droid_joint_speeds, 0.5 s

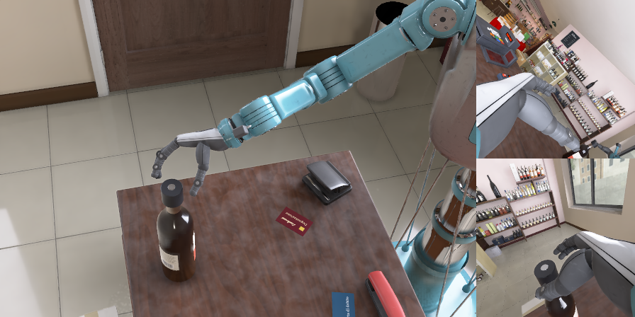R joints 15 41 18 88 -1 -60 105, 504 -666 1243, 81 -13 -57, -15 -99 1, 76, tips 16 1 125, 21 92 126, 4 91 125. L joints 16 27 -7 114 84 -45 54, 471 115 1359, 2 -100 6, -100 -1 6, 96, tips 15 12 123, 21 -106 124, 4 -106 125. Torso joints 559. Camera 1190 -305 2272, -60 -20 -78, -35 94 3

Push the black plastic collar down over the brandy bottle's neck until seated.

[-0.39, 0.11, 0.42, 0.61, 0.27, -0.40, -0.10, 0.18, 0.000, 0.000, 0.000, 0.000, 0.000, 0.000, 0.000, 0.000, 0.000, 0.00, 0.00, 0.00, -0.01, 0.00, 0.00, 0.00, 0.00, 0.000, 0.000, 0.000, 0.000, 0.000, 0.000, 0.000, 0.000, 0.000, 0.000]
